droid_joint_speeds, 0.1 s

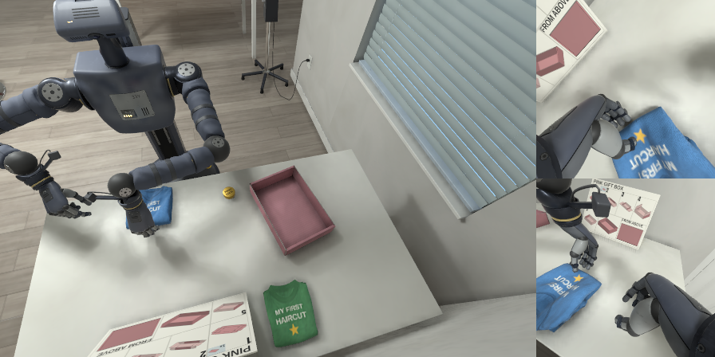R joints 51 78 -52 134 66 -53 62, 445 -204 869, -1 42 -91, 100 8 3, 15, tips 14 26 124, 15 68 125, 7 44 74, -10 40 66, -21 39 59. L joints 79 12 -76 86 65 -95 65, 524 -28 827, -39 4 -92, -92 8 39, 30, tips 15 -24 124, 21 -70 126, 4 -69 125, -12 -70 121, -28 -72 109. Torso joints 554. Base. Camera 955 269 1677, -50 18 -85, 27 96 5

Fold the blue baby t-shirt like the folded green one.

[0.00, 0.00, 0.00, 0.00, 0.00, 0.00, 0.00, 0.84, 0.000, 0.000, 0.000, 0.000, 0.000, 0.000, 0.000, 0.000, 0.000, 0.000, 0.000, 0.000, 0.000, 0.000, 0.000, -0.05, 0.01, -0.03, 0.00, -0.04, 0.05, -0.01, 0.69, 0.000, 0.000, 0.000, 0.000, 0.000, 0.000, 0.000, 0.000, 0.000, 0.000, 0.000, 0.000, 0.000, 0.000, 0.000, 0.000, 0.000, 0.000, 0.00]
